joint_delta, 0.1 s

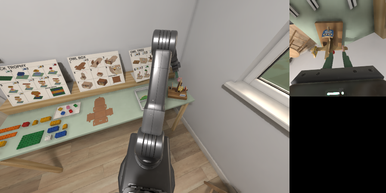R joints 6 50 62 -26 67 96, 677 -210 200, 0 -41 -91, 100 -2 0, 30. Torso joints 420. Base. Camera -88 7 711, 68 7 -73, 10 -100 0

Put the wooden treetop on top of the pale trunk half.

R461457589494459519500 B500500500
